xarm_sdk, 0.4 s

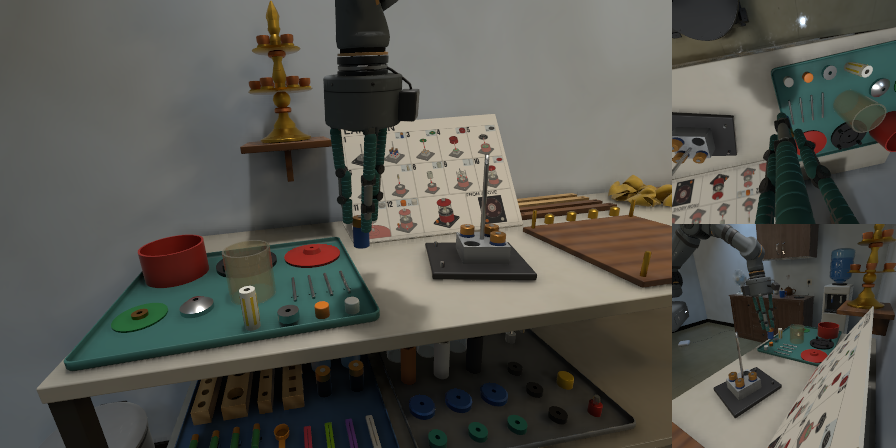R 503 -100 140, 12 -11 -99, 28 96 -7, 30. Base. Camera 254 328 286, 55 -78 -30, -83 -55 -7
arm.set_servo_cartesian([502.7, -100.2, 139.6, -175.8, 8.1, 164.3])
arm.set_gripper_position(202)
base.move(0.0, 0.0, 0.0)

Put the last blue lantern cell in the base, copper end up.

arm.set_servo_cartesian([438.9, -180.6, 140.0, -175.3, 8.1, 156.0])
arm.set_gripper_position(156)
